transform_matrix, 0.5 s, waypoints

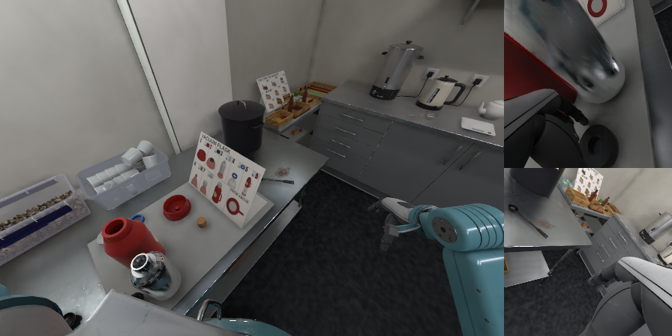R 428 -266 287, 0 0 -100, 100 0 0, 96, tips 15 -12 123, 21 106 124, 4 106 125. L 87 404 32, 0 0 -100, -99 -17 0, 52, tips 15 -1 125, 15 -93 126, 6 -44 74. Base. Head 14 43. Camera 105 21 740, 71 18 -68, 25 -97 0
right matrix: 0.000 1.000 0.000 0.428 1.000 0.000 0.000 -0.266 0.000 0.000 -1.000 0.287; gripper: 0.096; thumb: 0.015 -0.012 0.123; index: 0.021 0.106 0.124; middle: 0.004 0.106 0.125
left matrix: 0.170 -0.986 -0.001 0.087 -0.986 -0.170 0.000 0.404 0.000 0.001 -1.000 0.032; gripper: 0.052; thumb: 0.015 -0.001 0.125; index: 0.015 -0.093 0.126; middle: 0.006 -0.044 0.074
base: 0.000 0.000 0.000
head: 0.251 0.752

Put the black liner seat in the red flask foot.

left matrix: 0.170 -0.985 -0.001 0.087 -0.985 -0.170 0.001 0.404 -0.001 0.001 -1.000 0.031; gripper: 0.035; thumb: 0.015 -0.012 0.125; index: 0.015 -0.080 0.126
